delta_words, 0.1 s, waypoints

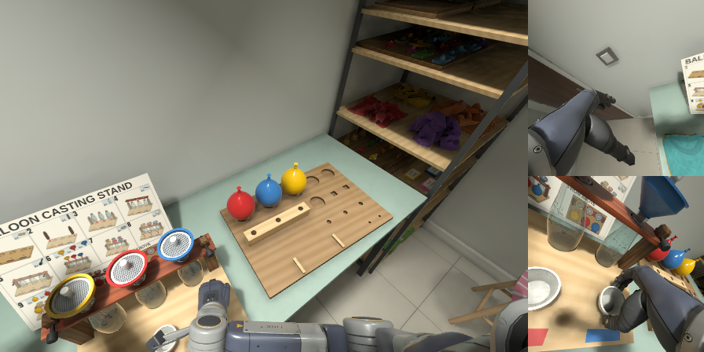R -138 693 197, -1 100 2, -21 -3 98, 53, tips 15 10 124, 24 78 125, 6 78 125, -10 43 56, -22 42 51. L -692 303 -44, 1 100 0, 87 0 -49, 96, tips 15 12 123, 21 -106 124, 4 -106 125, -13 -107 122, -28 -104 102. Base. Camera 1547, 0 70 71, 100 0 0

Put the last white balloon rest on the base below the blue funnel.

R down 1 tipaway 0 open 4t500498500i500502500m500502500r500499501l500500500 L right 0 tipaway 0 B500500499
